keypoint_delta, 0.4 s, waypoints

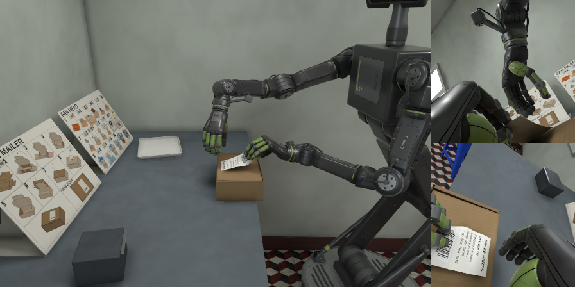R 12 468 1159, 5 99 13, -36 14 -92, 51, tips 15 14 124, 21 80 125, 4 80 125, -12 80 122, -27 82 109. L 109 482 1128, -90 41 -10, 41 91 8, 0, tips 16 -40 123, 22 -50 125, 4 -51 125, -12 -46 121, -27 -49 110. Base. Camera 605, -1 36 93, 100 2 0

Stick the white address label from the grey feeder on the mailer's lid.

R549521501501499504498500496t500501501i500499500r500500500l500501500 L506512501500501499500501499t501487495i499509496m500505498r500500500l500499500 B500500500
